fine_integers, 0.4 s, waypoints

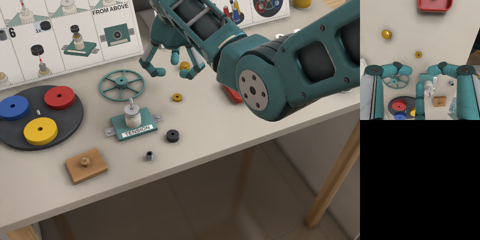R 592 47 92, -1 0 -100, -88 47 1, 36, tips 0 -26 136, 23 13 136, -23 13 136. Camera -4 287 648, 61 -27 -74, -38 -92 1
59220,4721,9242,16207,-26885,-111,3632,0,-2640,13597,2283,1318,13639,-2306,1331,13640

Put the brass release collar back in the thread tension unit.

59668,3540,123,15928,-27097,4,3636,0,-2650,13599,2305,1300,13632,-2309,1345,13633
